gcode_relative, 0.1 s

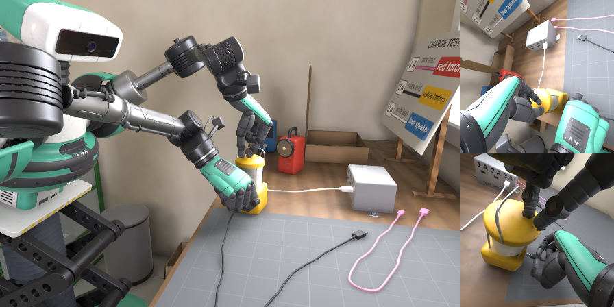R 562 -22 24, 7 19 -98, 94 -34 0, 0, tips 17 35 106, 19 56 108, 7 45 62, -10 43 56, -22 43 50. L 569 28 147, -26 4 -97, -76 -63 18, 0, tips 15 -37 125, 16 -56 126, 6 -44 74, -10 -40 66, -21 -39 59. Base. Camera 670 -645 351, -19 94 -29, 98 20 -1

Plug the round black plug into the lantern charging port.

T1 G91 G1 X0.0 Y0.0 Z0.0 A0.0 B0.0 C0.0 S0.3
T2 G91 G1 X0.0 Y0.0 Z0.0 A0.0 B0.0 C0.0 S4.6
